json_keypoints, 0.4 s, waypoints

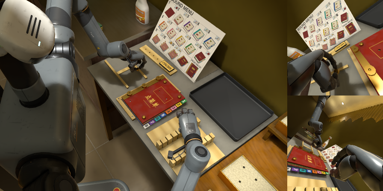R 482 136 153, 5 64 -77, 5 77 64, 12, tips 17 32 123, 25 61 125, 6 61 124, -14 61 121. L 347 524 78, 0 1 -100, -78 -62 0, 4, tips 17 -30 108, 25 -58 110, 6 -45 63, -14 -43 56. Base. Camera 261 -395 1042, 8 61 -79, 99 -13 -1
{"right": {"points": [476.7, 59.4, 244.8, 481.5, 123.8, 142.3, 483.1, 148.5, 163.0], "thumb": [16.8, 32.4, 123.2], "index": [24.8, 61.2, 124.8], "middle": [5.6, 61.0, 124.4], "ring": [-13.9, 61.4, 120.8]}, "left": {"points": [346.9, 522.8, 197.6, 337.1, 516.0, 77.6, 356.2, 531.2, 77.6], "thumb": [16.5, -30.4, 107.9], "index": [24.9, -57.9, 109.6], "middle": [5.6, -44.8, 63.4], "ring": [-13.5, -42.7, 56.4]}, "base": [0.0, 0.0, 0.000]}

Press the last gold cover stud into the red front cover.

{"right": {"points": [476.7, 59.6, 244.8, 481.6, 124.3, 142.6, 483.1, 148.3, 162.7], "thumb": [16.9, 32.3, 123.2], "index": [24.6, 61.8, 124.7], "middle": [5.6, 60.3, 124.4], "ring": [-13.4, 60.7, 120.7]}, "left": {"points": [308.7, 407.5, 203.0, 300.1, 401.5, 83.1, 315.7, 413.9, 83.0], "thumb": [18.7, -38.3, 105.1], "index": [25.0, -50.1, 105.5], "middle": [5.6, -44.8, 63.3], "ring": [-13.4, -42.7, 56.3]}}
